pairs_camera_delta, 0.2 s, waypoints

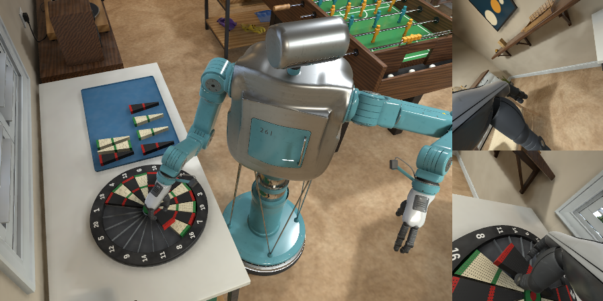R -232 219 1227, -3 66 75, -69 53 -49, 17, tips 16 25 124, 16 68 125, 7 44 63. L 489 225 996, -3 67 74, 31 -70 64, 96, tips 15 12 123, 21 -106 124, 4 -106 125. Base. Camera 1149, 3 -67 -74

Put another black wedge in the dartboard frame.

R: position x=+23 y=+33 z=-16 rotation rx=-0.3 ry=+3.8 rz=+4.5 grip=-15 thumb thumb_x=+0 thumb_y=+8 thumb_z=-2 index index_x=+1 index_y=-8 index_z=-2 middle middle_x=+0 middle_y=+0 middle_z=+0 | L: position x=+0 y=+0 z=+0 rotation rx=+0.0 ry=+0.0 rz=+0.1 | base forward=+0 left=+0 turn_left=+0.0
